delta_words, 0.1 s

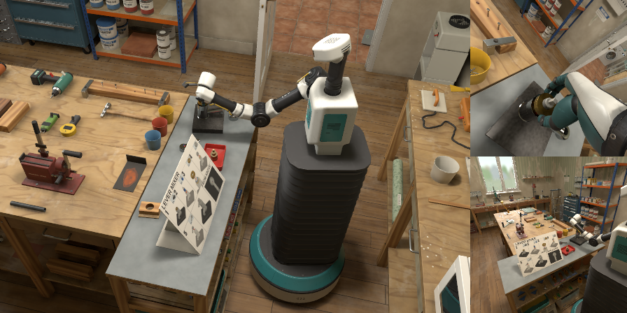R -131 1467 1827, 0 100 0, -16 0 99, 45, tips 13 15 125, 23 75 126, 6 75 126, -10 42 57, -22 41 52. Base. Camera 1607, 2 72 70, 100 -2 0

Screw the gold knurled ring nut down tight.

R left 1 down 1 ccw 25 open 10t501495500i500506500m500506500r500500501l501500500 B500500500
